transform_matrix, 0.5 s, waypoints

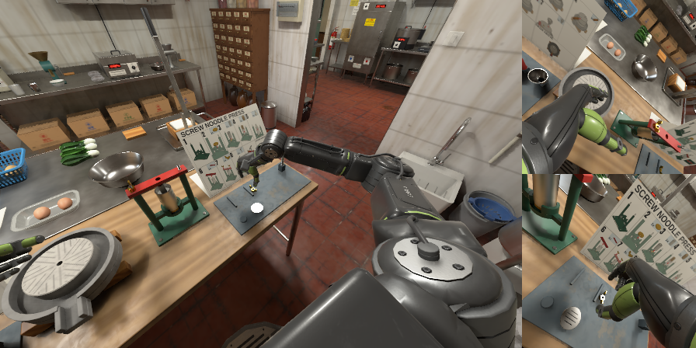R 532 -259 128, 0 0 -100, 96 29 0, 37, tips 15 11 124, 15 83 126, 6 44 75, -10 40 66, -22 39 60. L 470 257 270, 44 -77 -46, -57 -64 51, 96, tips 15 12 123, 21 -106 124, 4 -106 125, -13 -107 122, -28 -104 102. Base. Camera 93 -44 605, 62 -39 -68, -53 -85 0
right matrix: -0.287 0.958 -0.003 0.532 0.958 0.287 -0.002 -0.259 -0.001 -0.003 -1.000 0.128; gripper: 0.037; thumb: 0.015 0.011 0.124; index: 0.015 0.083 0.126; middle: 0.006 0.044 0.075; ring: -0.010 0.040 0.066; little: -0.022 0.039 0.060
left matrix: 0.690 -0.574 0.441 0.470 -0.039 -0.638 -0.769 0.257 0.723 0.513 -0.462 0.270; gripper: 0.096; thumb: 0.015 0.012 0.123; index: 0.021 -0.106 0.124; middle: 0.004 -0.106 0.125; ring: -0.013 -0.107 0.122; little: -0.028 -0.104 0.102
base: 0.000 0.000 0.000

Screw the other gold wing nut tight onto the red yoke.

right matrix: -0.276 0.961 0.002 0.573 0.961 0.276 -0.005 -0.299 -0.006 0.000 -1.000 0.053; index: 0.015 0.082 0.125; middle: 0.006 0.044 0.074; ring: -0.010 0.040 0.065; little: -0.021 0.039 0.059
left matrix: 0.690 -0.574 0.441 0.470 -0.039 -0.638 -0.769 0.257 0.723 0.514 -0.462 0.270
base: 0.000 0.000 -0.001
